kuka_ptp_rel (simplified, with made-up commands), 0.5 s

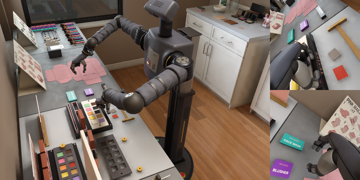R joints 105 87 -117 122 53 -55 58, 471 -400 162, 0 1 -100, 98 -18 0, 42, tips 15 18 124, 23 75 126, 6 75 126, -10 41 66, -21 39 59. L joints 82 21 -114 105 68 -30 10, 400 -63 42, 0 1 -100, -10 99 1, 21, tips 17 -22 106, 17 -72 107, 6 -44 73, -10 -41 63, -22 -40 58. Torso joints 720. Base. Camera 726 1104 1019, -34 -75 -56, -91 41 1

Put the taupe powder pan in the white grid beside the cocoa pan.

R: PTP_REL {A1 0.01, A2 0.00, A3 0.00, A4 -0.10, A5 0.09, A6 0.06, A7 -0.11}
L: PTP_REL {A1 -15.36, A2 -1.92, A3 7.25, A4 7.70, A5 -32.02, A6 -18.76, A7 32.35}
L: GRIP(21.0)
L: SET_middle({middle_x 0.0, middle_y 0.1, middle_z 1.1})
L: SET_ring({ring_x 0.1, ring_y 2.5, ring_z 2.3})
L: SET_little({little_x 0.7, little_y 0.9, little_z 1.9})
